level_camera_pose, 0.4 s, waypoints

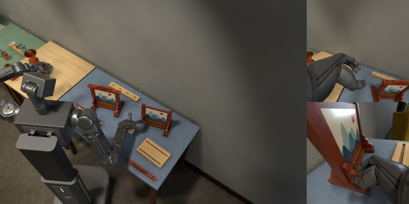R -23 1661 1029, 13 66 74, 94 15 -30, 6, tips 14 30 104, 19 48 105, 6 49 105, -9 36 47, -18 35 43. L -647 1302 1198, 77 64 -2, 1 -4 -100, 29, tips 13 -19 104, 20 -60 105, 5 -60 105, -8 -34 55, -18 -33 50. Base. Camera 2523, 3 81 59, 100 -4 0
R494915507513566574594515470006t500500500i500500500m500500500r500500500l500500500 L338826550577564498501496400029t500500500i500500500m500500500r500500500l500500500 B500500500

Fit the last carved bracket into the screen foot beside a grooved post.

R494915507514566574594515469008t500498500i500501500m500501500 L338826550576565498501496400029r500500499
